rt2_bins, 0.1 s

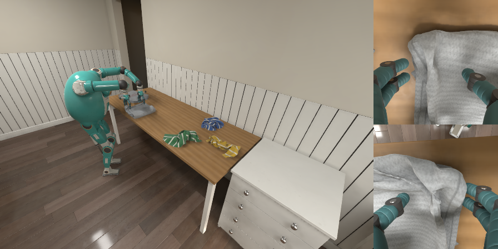R 319 108 851, 5 -6 -100, -53 84 -8, 77, tips 0 -48 145, 12 47 147, -12 46 147. L 478 214 853, 5 -7 -100, 53 -84 9, 77, tips 0 48 146, 12 -47 147, -12 -46 147. Base. Camera 581 -1679 1666, 22 82 -52, 97 -22 5

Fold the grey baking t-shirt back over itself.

0 127 128 128 127 128 129 98 128 128 128 128 128 128 128 128 128 128 131 128 126 127 125 98 128 128 128 128 129 128 128 128 128 128 128 128
